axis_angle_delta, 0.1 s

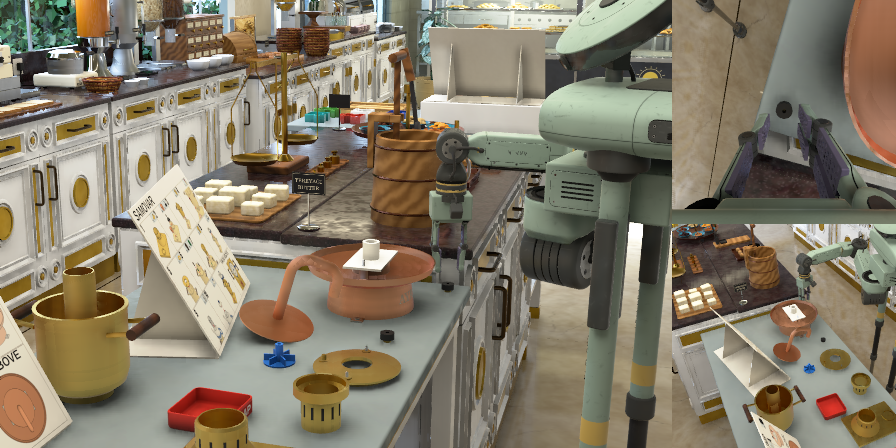R 547 -225 67, 0 0 -100, 82 57 0, 36. Base. Camera -338 1616 668, 52 -82 -25, -84 -54 0

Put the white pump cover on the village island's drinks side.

position: 0.2 0.3 5.6; rotation: 0.00 0.00 1.00 13.0
base: 0.0 0.0 0.0
